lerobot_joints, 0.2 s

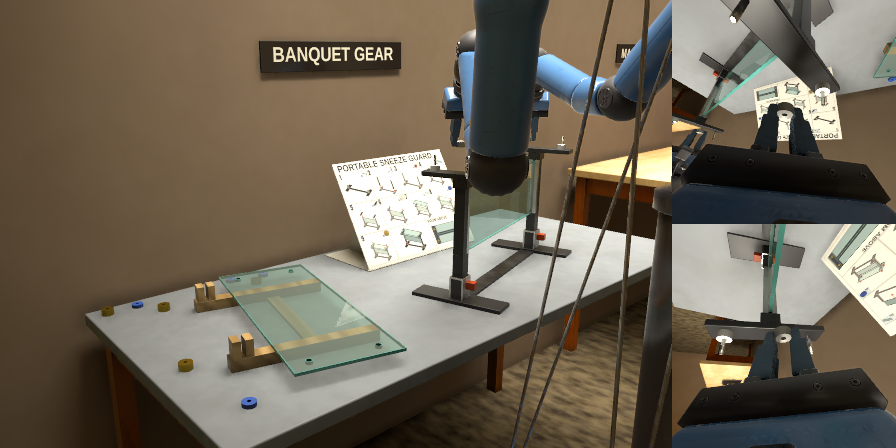R joints -2 36 74 -17 -86 32, 726 -258 340, 41 -28 -87, 54 84 -1, 20. L joints -21 3 130 -3 -100 5, 491 71 371, 52 -15 -84, 26 97 -1, 19. Torso joints 786. Base. Camera -724 718 532, 93 -27 -25, -29 -96 -2
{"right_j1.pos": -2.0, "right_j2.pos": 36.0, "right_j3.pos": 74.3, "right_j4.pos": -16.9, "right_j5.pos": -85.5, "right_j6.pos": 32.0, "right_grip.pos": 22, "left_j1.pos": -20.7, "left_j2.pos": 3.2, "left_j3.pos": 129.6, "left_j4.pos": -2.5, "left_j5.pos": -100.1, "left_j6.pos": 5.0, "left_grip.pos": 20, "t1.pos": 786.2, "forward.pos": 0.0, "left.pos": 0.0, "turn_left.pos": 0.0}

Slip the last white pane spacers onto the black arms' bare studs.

{"right_j1.pos": -1.0, "right_j2.pos": 42.6, "right_j3.pos": 65.4, "right_j4.pos": -14.2, "right_j5.pos": -81.5, "right_j6.pos": 27.4, "right_grip.pos": 0, "left_j1.pos": -26.3, "left_j2.pos": -1.3, "left_j3.pos": 134.9, "left_j4.pos": -3.5, "left_j5.pos": -102.8, "left_j6.pos": 5.4, "left_grip.pos": 0, "t1.pos": 786.2, "forward.pos": 0.1, "left.pos": 0.0, "turn_left.pos": 0.0}
